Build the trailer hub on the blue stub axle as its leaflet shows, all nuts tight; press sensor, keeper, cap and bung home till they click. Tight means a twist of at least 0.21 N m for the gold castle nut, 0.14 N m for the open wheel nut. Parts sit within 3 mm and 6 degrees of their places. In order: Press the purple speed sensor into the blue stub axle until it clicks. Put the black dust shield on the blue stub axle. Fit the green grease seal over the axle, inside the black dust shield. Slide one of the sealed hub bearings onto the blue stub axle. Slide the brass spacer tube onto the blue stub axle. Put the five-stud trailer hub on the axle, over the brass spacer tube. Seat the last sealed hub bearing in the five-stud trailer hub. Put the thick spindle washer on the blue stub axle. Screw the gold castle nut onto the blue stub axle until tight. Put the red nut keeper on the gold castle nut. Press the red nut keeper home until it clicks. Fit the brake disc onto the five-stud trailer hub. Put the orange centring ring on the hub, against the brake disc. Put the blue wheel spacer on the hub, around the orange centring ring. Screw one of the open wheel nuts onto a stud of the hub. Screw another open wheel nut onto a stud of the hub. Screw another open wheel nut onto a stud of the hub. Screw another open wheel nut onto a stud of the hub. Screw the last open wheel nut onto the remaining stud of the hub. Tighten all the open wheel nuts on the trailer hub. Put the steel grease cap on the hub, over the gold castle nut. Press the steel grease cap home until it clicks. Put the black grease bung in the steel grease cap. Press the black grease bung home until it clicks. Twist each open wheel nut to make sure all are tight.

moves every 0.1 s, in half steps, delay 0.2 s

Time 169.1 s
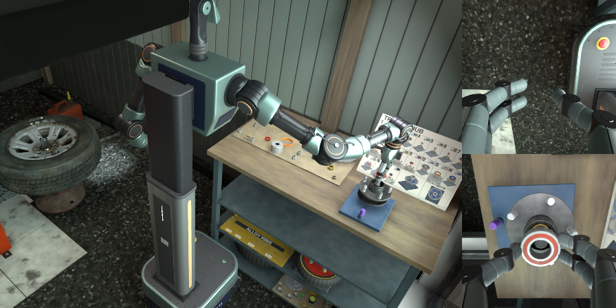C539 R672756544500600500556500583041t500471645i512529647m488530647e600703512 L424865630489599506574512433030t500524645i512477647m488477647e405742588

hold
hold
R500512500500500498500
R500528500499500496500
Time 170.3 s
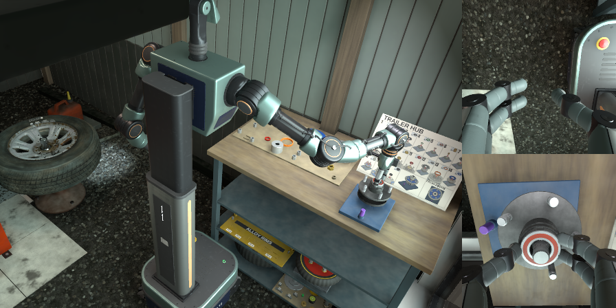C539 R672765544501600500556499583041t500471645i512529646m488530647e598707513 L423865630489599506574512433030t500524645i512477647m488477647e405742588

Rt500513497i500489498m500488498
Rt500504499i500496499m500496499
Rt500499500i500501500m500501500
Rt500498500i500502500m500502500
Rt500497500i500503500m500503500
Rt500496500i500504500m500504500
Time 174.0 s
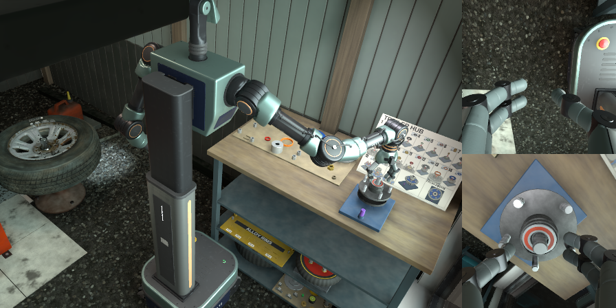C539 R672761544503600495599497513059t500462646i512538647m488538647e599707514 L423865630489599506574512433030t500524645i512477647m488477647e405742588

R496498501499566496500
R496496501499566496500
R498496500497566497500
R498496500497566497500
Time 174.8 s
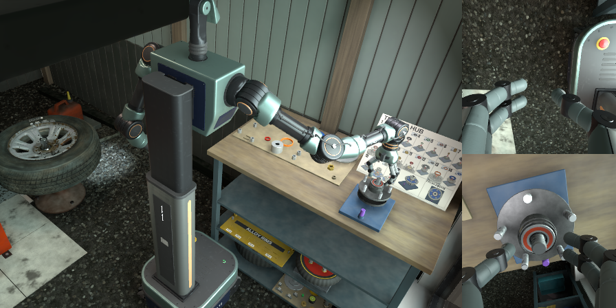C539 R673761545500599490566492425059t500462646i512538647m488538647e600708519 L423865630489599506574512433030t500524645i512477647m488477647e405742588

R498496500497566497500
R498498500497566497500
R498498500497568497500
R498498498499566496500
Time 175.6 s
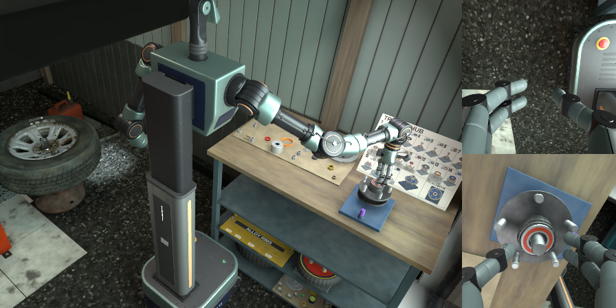C539 R673761545495599490475489404059t500462646i512538647m488538647e601707523 L424865630489599506574512433030t500524645i512477647m488477647e405742588

R498496500499542496500
R498498498500524498500
hold
R498496498500502500500
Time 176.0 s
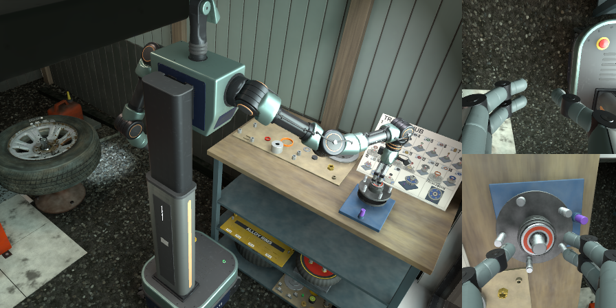C539 R673761545493599492439489422059t500462646i512538647m488538647e602706524 L424865630489599506574512433030t500524645i512477647m488477647e405742588

hold
hold
Rt500509500i500492500m500492500
Rt500510501i500493501m500493501
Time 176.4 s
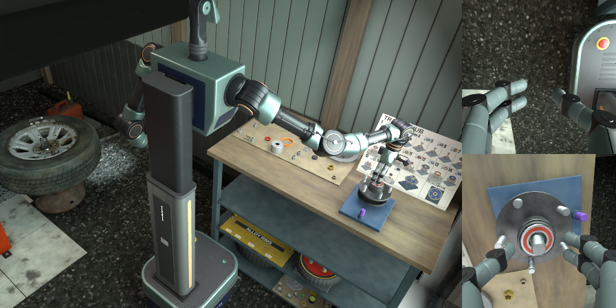C539 R673761545492599492436489424059t500462646i512538647m488538647e602706525 L423865630489599506574512433030t500524645i512477647m488477647e405742588

Rt500510501i500493501m500493501
Rt500510500i500493501m500492501
Rt500510499i500492500m500492500
Ri500491499m500491499
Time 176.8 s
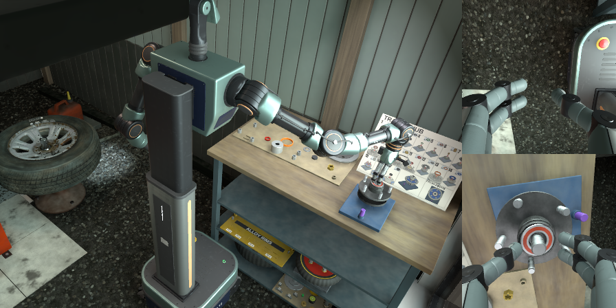C539 R673761545492599492436489424042t500472646i512531647m488531648e602706525 L423865630489599506574512433030t500524645i512477647m488477647e405742588

Ri500491499m500491499
hold
hold
hold
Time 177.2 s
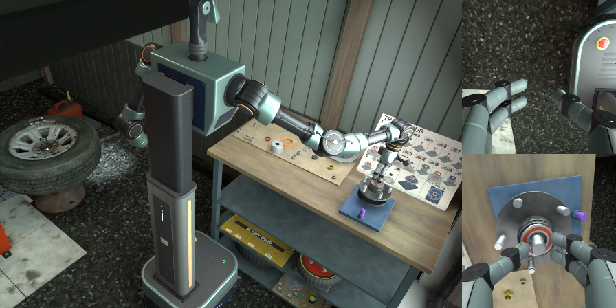C539 R673761545492599492436489424023t500480646i512521647m488520647e602706525 L423865630489599506574512433030t500524645i512477647m488477647e405742588

hold
R496510501
R496524501
R496528501
R498528498
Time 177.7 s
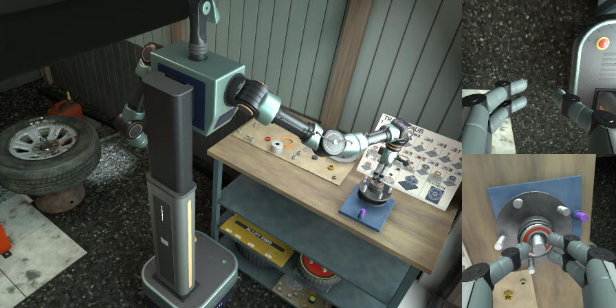C539 R673762545492599492436489424020t500480645i512518647m488518647e602706525 L423865630489599506574512433030t500524645i512477647m488477647e405742588

R495536497t500497503
R495542495
R497532495t500494504
Rt500491504
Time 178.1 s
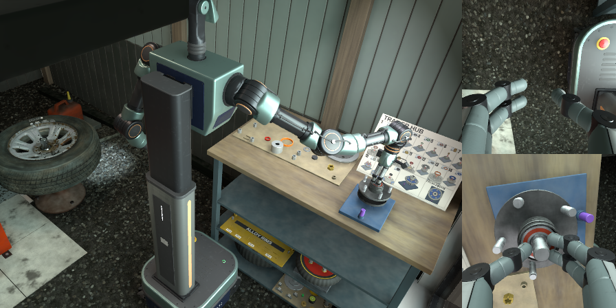C539 R673765545494600493436491424016t500485643i512518647m488518647e601707526 L423865630490599506574512433030t500524645i512477647m488477647e405742588

Rt500489505
Rt500487505m500501500
R494528493t500485505
R495514495t500484505
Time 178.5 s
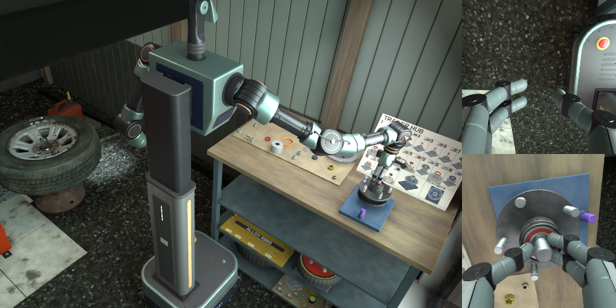C539 R673765546495600493436492424015t500486643i512518647m488518647e601707526 L423865630490599506574512433030t500524645i512477647m488477647e405742588

R498498498498500502500
R500486502500500500500t500498501
R501476504502502500500t500501500m500499500
R499478504t500501500
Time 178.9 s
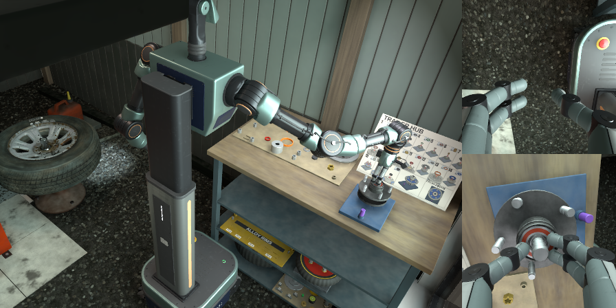C539 R673764545494600493436491424022t500479646i512518647m488518647e601708525 L423865630490599506574512433030t500524645i512477647m488477647e405742588

R497486503500500500500
R494494501
hold
Rm500501500
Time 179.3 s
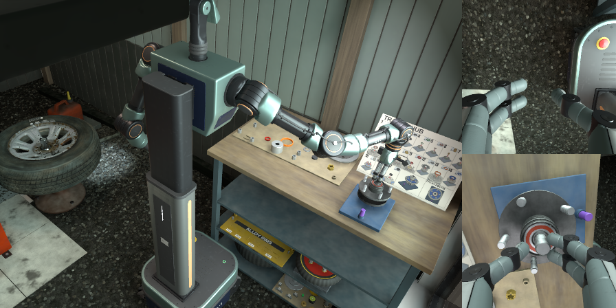C539 R673762546494600494435491424021t500479646i512518647m488517647e601707524 L423865630489599506574512433030t500524645i512477647m488477647e405742588

Rt500499500
Rt500492503i500507503m500508503
Rt500475505i500526505m500526505
Rt500459502i500544502m500539502
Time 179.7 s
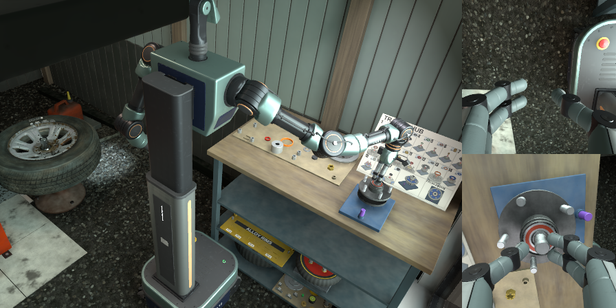C539 R673762546494600494435491424022t500479646i512518647m488518647e601707524 L423865630489599506574512433030t500524645i512477647m488477647e405742588

Rt500456496i500546497m500546497
Rt500469494i500532494m500534495
Rt500483496i500516496m500519496
Rt500494498
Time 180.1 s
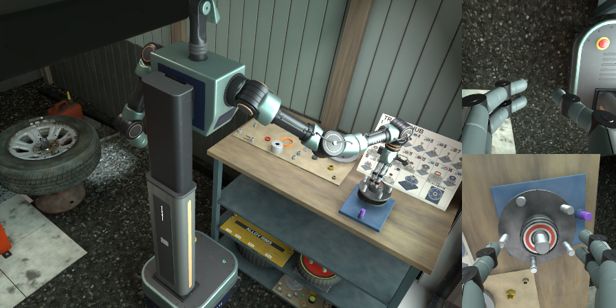C539 R673762546494600494435491424111t500435648i512564650m488562650e601707524 L423865630489599506574512433030t500524645i512477647m488477647e405742588

hold
R498492498t500504500i500496500m500496500
R498464500t500512500i500488500m500488500
R495438505t500512500
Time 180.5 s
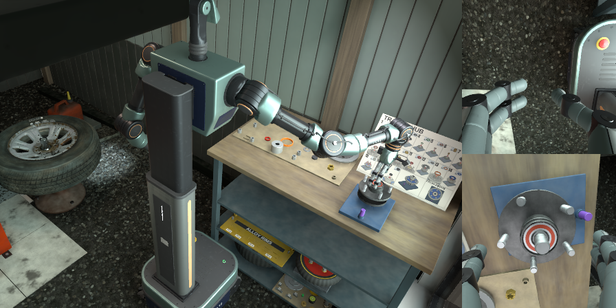C539 R673762546494600494435491424126t500426646i512574647m488573647e601707524 L423865630489599506574512433030t500524645i512477647m488477647e405742588

R479446527502488500500t500510499i500490499m500490499
R462472553502476502500t500507499i500490499m500490499
R451504574502466502500t500506500i500489500m500489500
R443524588502462502500t500505500i500488500m500488500
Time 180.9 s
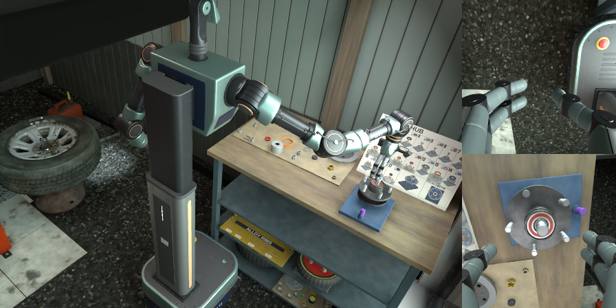C539 R671752550495600494440492421103t500439645i512559647m488559647e602705522 L423865630489599506574512433030t500524645i512477647m488477647e405742588

R441534595502458502500t500506500i500488497m500488497
R442534592502458500500t500507500i500488493m500488493
R440534593504458499500t500508500i500487486m500487486
R438534593504458501500t500509498i500493491m500493491
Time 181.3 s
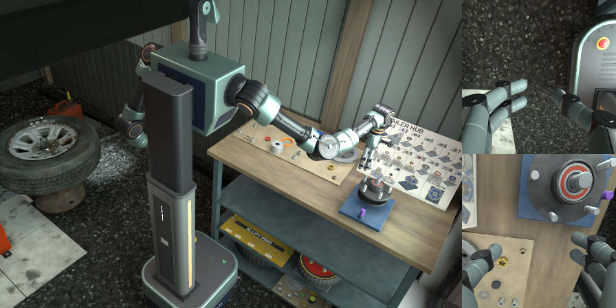C539 R660758568495600494464493407081t500446645i512544645m488544645e598713527 L424865630489599506574512433030t500524645i512477647m488477647e405742588

R442532590502460502500t500509494i500496493m500496493
R442532592502458500500t500509491i500498496m500498496
R442532592504458499500t500509489
R442532590504460499500t500505494i500499498m500499498
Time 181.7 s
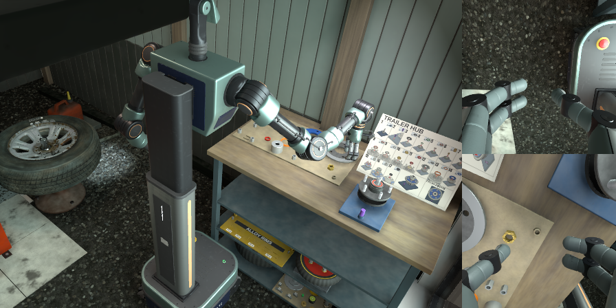C539 R648765588497600495494494400059t500458642i512534633m488534633e592723539 L423865630489599506574512433030t500524645i512477647m488477647e405742588

R442532590502458502500t500503495
R442534590502458502500t500502496
R440534593504458499500t500502500i500498499m500499499
R442534590504458499500t500504502i500496499m500496499
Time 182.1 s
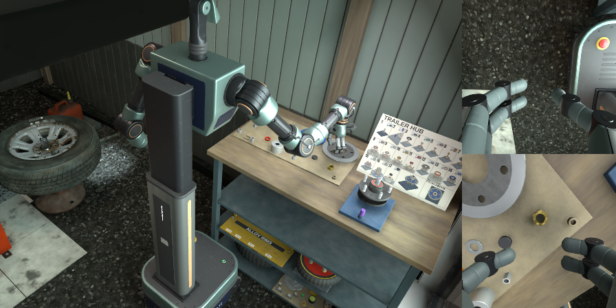C539 R637773607498600496525496403050t500465632i512532631m488532631e583729553 L423865630489599506574512433030t500524645i512477647m488477647e405742588

R442534592504458499500t500501499i500501500m500501500
R443534588504458499500i500501501m500501501
R449534578504458499500
R460536562504458499500t500499499i500501500m500501500
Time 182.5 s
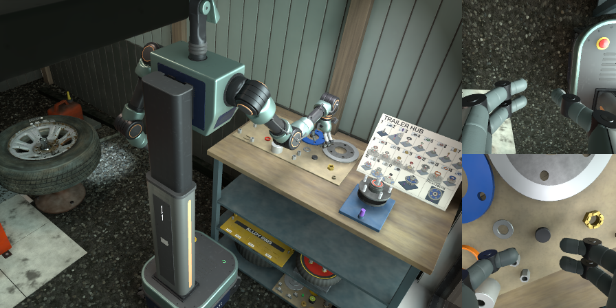C539 R625780627499600498553498415046t500468631i512531630m488531630e574731568 L423865630489599506574512433030t500524645i512477647m488477647e405742588

R472544541504468499500
R484552522502478500500
R494536510
hold
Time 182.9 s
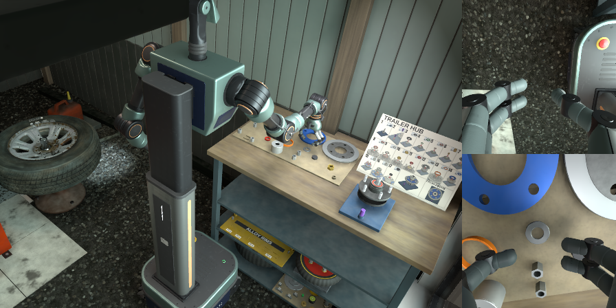C539 R617789639500600499573500432048t500467630i512532631m488532631e568730577 L423865630490599506574512433030t500524645i512477647m488477647e405742588

hold
hold
hold
hold
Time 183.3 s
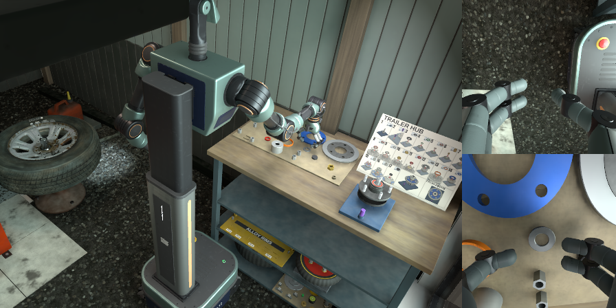C539 R617793640500600499575500434048t500467630i512532631m488532631e567729579 L423865630490599506574512433030t500524645i512477647m488477647e405742588

R499498496
R501500496
hold
hold
hold
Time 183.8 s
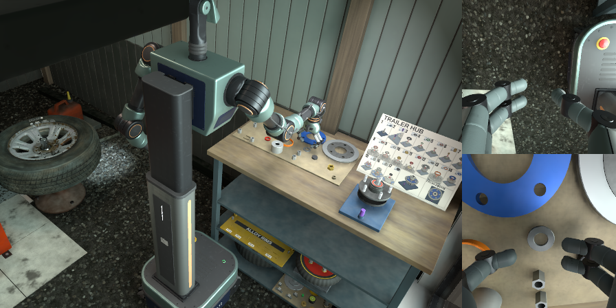C539 R617793640500600499575500434048t500467630i512532631m488532631e567729578 L423865630490599506574512433030t500524645i512477647m488477647e405742588

R502516498502500500500
R503534497
R503540495
R502532498
R500518498
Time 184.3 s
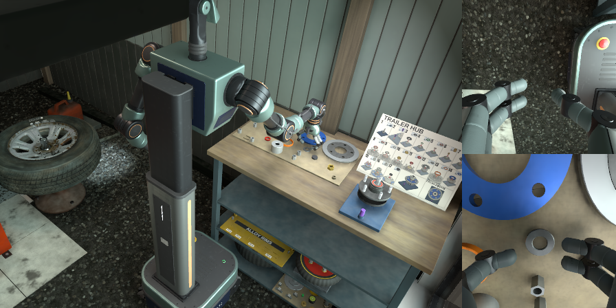C539 R618796639500600500575500434048t500467630i512532631m488532631e568729578 L423865630490599506574512433030t500524645i512477647m488477647e405742588

R498506498
hold
hold
Rt500505500i500495500m500495500
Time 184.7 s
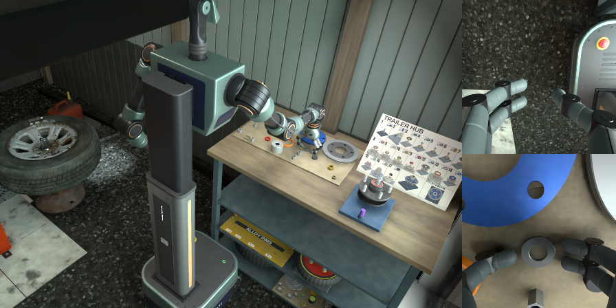C539 R618801639500600500575500434048t500467630i512532630m488532630e568728579 L423865630490599506574512433030t500524645i512477647m488477647e405742588

hold
hold
Rt500506500i500495500m500495500
Ri500495500m500495500
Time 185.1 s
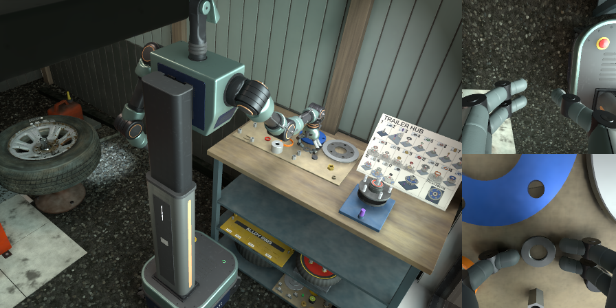C539 R618801639500600500575500434041t500470630i512529630m488529630e568728579 L423865630490599506574512433030t500524645i512477647m488477647e405742588

Ri500495500m500495500
Ri500495500m500495500
Rt500502499i500498500m500495500
Rt500499499i500499500m500499500
